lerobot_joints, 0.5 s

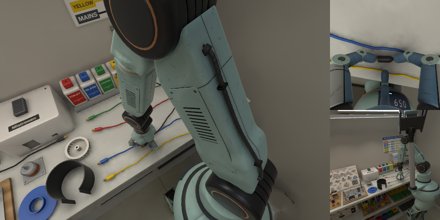R joints -20 27 139 -11 10 133, 289 109 18, -1 0 -100, -22 -98 1, 40, tips 0 -28 133, 24 14 133, -24 14 133. Torso joints 307. Base. Head -32 58. Camera 28 173 695, 45 -28 -85, -53 -85 0
{"j1.pos": -19.8, "j2.pos": 26.6, "j3.pos": 138.8, "j4.pos": -11.4, "j5.pos": 10.0, "j6.pos": 133.4, "grip.pos": 28, "thumb_x.pos": 0.0, "thumb_y.pos": -28.0, "thumb_z.pos": 132.8, "index_x.pos": 24.0, "index_y.pos": 14.1, "index_z.pos": 132.8, "middle_x.pos": -24.3, "middle_y.pos": 13.8, "middle_z.pos": 132.9, "t1.pos": 307.1, "forward.pos": 0.0, "left.pos": 0.0, "turn_left.pos": 0.0, "pan.pos": -31.9, "tilt.pos": 57.9}

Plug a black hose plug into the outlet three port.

{"j1.pos": -20.2, "j2.pos": 29.9, "j3.pos": 138.2, "j4.pos": -15.6, "j5.pos": 7.5, "j6.pos": 138.0, "grip.pos": 28, "thumb_x.pos": 0.0, "thumb_y.pos": -27.5, "thumb_z.pos": 132.7, "index_x.pos": 24.1, "index_y.pos": 13.5, "index_z.pos": 132.8, "middle_x.pos": -23.8, "middle_y.pos": 13.6, "middle_z.pos": 132.8, "t1.pos": 307.1, "forward.pos": -0.1, "left.pos": -0.1, "turn_left.pos": 0.0, "pan.pos": -31.9, "tilt.pos": 57.9}
